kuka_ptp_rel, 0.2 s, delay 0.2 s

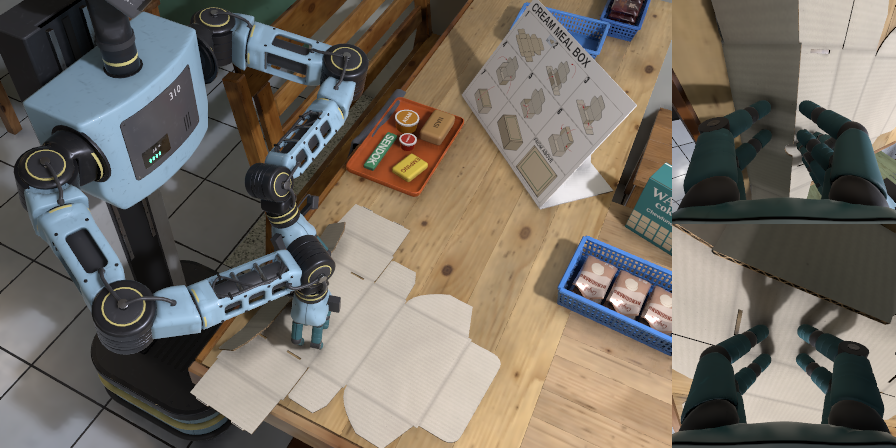R joints 73 31 -85 90 76 -86 -47, 490 -107 18, 0 0 -100, -27 96 0, 29, tips 19 -23 131, 19 22 131, -19 22 131, -19 -23 131. L joints 82 20 -97 113 58 -84 -88, 423 -5 51, 37 -3 -93, 93 -7 37, 28, tips 19 23 131, 19 -22 131, -19 -22 131, -19 23 131. Torso joints 605. Base. Camera 850 -696 1139, -30 57 -76, 88 48 1

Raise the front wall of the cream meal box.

R: GRIP(32.7)
R: SET_middle({middle_x 0.0, middle_y 1.0, middle_z 0.3})
L: PTP_REL {A1 0.26, A2 0.17, A3 0.78, A4 0.05, A5 1.62, A6 -0.43, A7 -0.53}
L: GRIP(25.4)
